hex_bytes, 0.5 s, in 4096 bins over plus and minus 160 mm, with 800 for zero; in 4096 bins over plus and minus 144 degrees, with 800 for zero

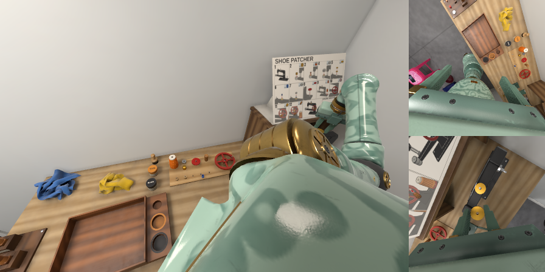R 515 376 468, 12 97 22, 83 2 -56, 31. L -336 84 66, 0 100 0, 50 0 87, 110. Base. Head -60 42. Camera 1451, 0 67 74, 100 0 0

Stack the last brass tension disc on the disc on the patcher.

AD68AB9217FC804810CF6800800800800800800000800800800800800
